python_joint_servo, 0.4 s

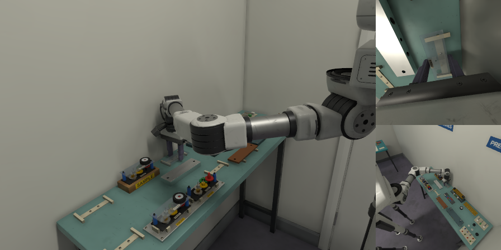R joints -49 86 93 86 94 86 52, 809 54 820, 0 0 -100, 100 1 0, 45. Torso joints 618. Base. Camera 160 734 1347, 60 -70 -39, -78 -63 -5
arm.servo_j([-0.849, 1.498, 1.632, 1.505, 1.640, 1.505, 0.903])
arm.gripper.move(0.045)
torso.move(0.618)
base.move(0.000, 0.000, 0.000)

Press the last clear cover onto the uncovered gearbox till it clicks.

arm.servo_j([-0.856, 1.519, 1.615, 1.519, 1.622, 1.524, 0.899])
arm.gripper.move(0.035)
